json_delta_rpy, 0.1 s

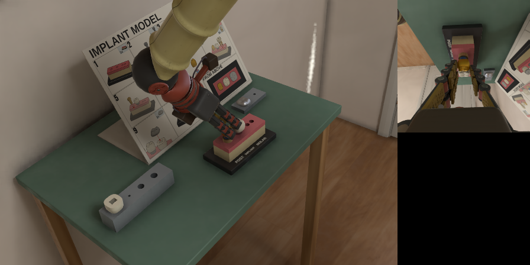R 702 46 103, -3 -59 -81, 100 -5 -1, 25. Camera 170 646 747, 55 -54 -64, -74 -66 -9

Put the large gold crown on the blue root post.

{"arm": {"position": {"x": -0.2, "y": 0.0, "z": -2.8}, "grip": 0.16}}
